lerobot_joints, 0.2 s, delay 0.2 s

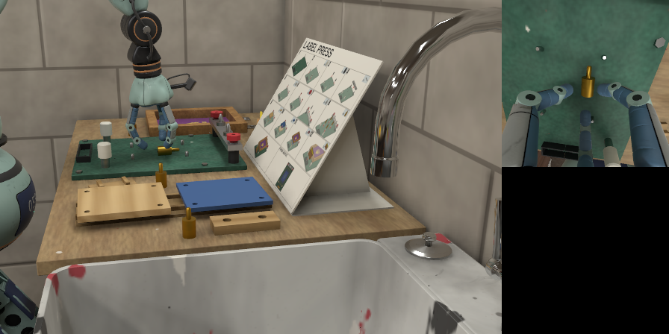R joints -14 13 136 2 17 125, 330 101 49, 10 7 -99, -38 -92 -11, 44, tips 0 -29 147, 25 14 147, -28 16 147. Torso joints 268. Base. Camera 266 -1184 391, 20 93 -30, 98 -21 1
{"j1.pos": -14.3, "j2.pos": 12.8, "j3.pos": 135.6, "j4.pos": 2.3, "j5.pos": 16.8, "j6.pos": 124.7, "grip.pos": 31, "thumb_x.pos": 0.0, "thumb_y.pos": -29.0, "thumb_z.pos": 146.5, "index_x.pos": 24.9, "index_y.pos": 14.0, "index_z.pos": 146.7, "middle_x.pos": -28.2, "middle_y.pos": 16.5, "middle_z.pos": 147.2, "t1.pos": 268.2, "forward.pos": 0.0, "left.pos": 0.0, "turn_left.pos": 0.0}

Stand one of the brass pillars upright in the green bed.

{"j1.pos": -14.7, "j2.pos": 15.4, "j3.pos": 127.5, "j4.pos": -0.1, "j5.pos": 29.9, "j6.pos": 87.9, "grip.pos": 30, "thumb_x.pos": 0.0, "thumb_y.pos": -29.3, "thumb_z.pos": 146.5, "index_x.pos": 25.3, "index_y.pos": 14.1, "index_z.pos": 146.6, "middle_x.pos": -26.3, "middle_y.pos": 14.8, "middle_z.pos": 146.9, "t1.pos": 268.2, "forward.pos": 0.0, "left.pos": 0.0, "turn_left.pos": 0.0}
